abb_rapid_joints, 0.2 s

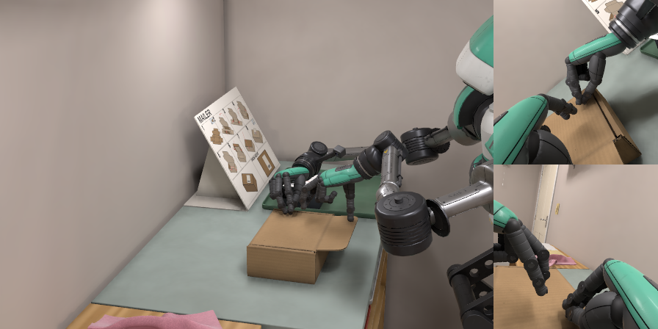R joints 51 48 -45 95 119 -38 -35, 566 -68 92, 0 70 -71, 65 54 54, 0, tips 15 42 124, 24 48 125, 6 49 125, -10 41 62, -21 39 57. L joints 84 29 -80 125 29 -92 79, 470 -28 108, 20 -3 -98, -96 17 -20, 96, tips 15 10 124, 24 -103 125, 7 -104 125, -10 -41 66, -22 -39 59. Torso joints 177. Base. Camera 455 1573 736, 12 -94 -31, -99 -13 -1
T_ROB_R: MoveAbsJ [50.8,47.7,-44.8,94.7,118.8,-38.4,-35.2], vmax, fine, tool0;
T_ROB_R: g_MoveTo 0.0;
T_ROB_R: Set_thumb [15.0,42.2,124.1];
T_ROB_R: Set_index [23.9,47.9,124.8];
T_ROB_R: Set_middle [5.8,49.5,125.4];
T_ROB_R: Set_ring [-9.8,41.2,62.4];
T_ROB_R: Set_little [-21.0,39.3,56.6];
T_ROB_L: MoveAbsJ [84.0,28.6,-80.5,125.3,28.8,-92.5,78.9], vmax, fine, tool0;
T_ROB_L: g_MoveTo 96.0;
T_ROB_L: Set_thumb [14.8,9.8,123.7];
T_ROB_L: Set_index [23.6,-103.2,125.0];
T_ROB_L: Set_middle [6.7,-103.8,125.4];
T_ROB_L: Set_ring [-9.8,-40.6,66.1];
T_ROB_L: Set_little [-21.7,-38.9,59.4];
Set_torso [177.3];
Set_base [0.0,0.0,0.0];

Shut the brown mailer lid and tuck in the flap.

T_ROB_R: MoveAbsJ [50.8,47.4,-45.0,94.2,118.7,-38.5,-35.4], vmax, fine, tool0;
T_ROB_R: Set_thumb [15.4,47.7,122.3];
T_ROB_R: Set_index [22.8,45.1,123.6];
T_ROB_R: Set_middle [5.5,45.8,123.9];
T_ROB_R: Set_ring [-9.9,41.3,62.4];
T_ROB_R: Set_little [-20.6,39.2,56.6];
T_ROB_L: MoveAbsJ [82.2,29.3,-82.7,125.8,24.3,-90.7,80.5], vmax, fine, tool0;
T_ROB_L: Set_thumb [14.9,8.8,124.1];
T_ROB_L: Set_index [23.6,-103.1,125.1];
T_ROB_L: Set_middle [6.7,-103.6,125.4];
T_ROB_L: Set_ring [-9.8,-40.6,66.2];
T_ROB_L: Set_little [-21.5,-38.9,59.4];
Set_base [-0.1,0.0,0.0];
